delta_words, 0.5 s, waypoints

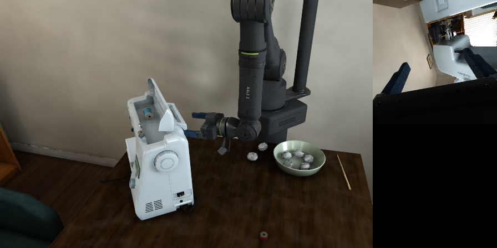R -39 570 916, -90 9 43, -43 0 -90, 110. Camera 726, -4 53 85, 100 8 0

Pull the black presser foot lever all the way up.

R right 48 down 1 near 15 tipaway 0 close 1
